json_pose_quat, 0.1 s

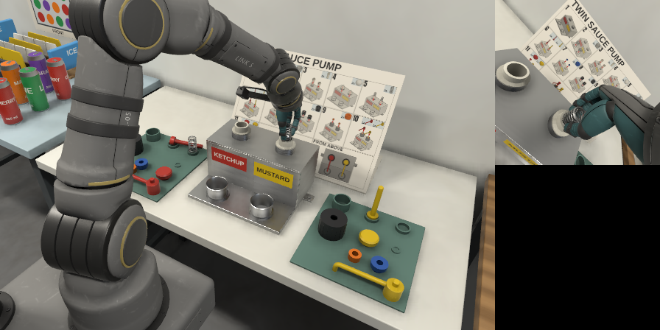R 549 -52 161, 0 -1 -100, 100 0 0, 18, tips 12 22 105, 20 53 106, 5 52 105. Base. Camera -136 -322 616, 70 38 -60, 49 -87 2
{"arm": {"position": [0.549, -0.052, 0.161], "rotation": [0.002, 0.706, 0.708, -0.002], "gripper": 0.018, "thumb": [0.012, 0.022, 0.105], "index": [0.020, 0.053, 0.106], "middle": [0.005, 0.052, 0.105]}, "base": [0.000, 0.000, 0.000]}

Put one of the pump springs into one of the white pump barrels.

{"arm": {"position": [0.549, -0.052, 0.162], "gripper": 0.020, "thumb": [0.012, 0.021, 0.105], "index": [0.019, 0.055, 0.106], "middle": [0.005, 0.054, 0.105]}}
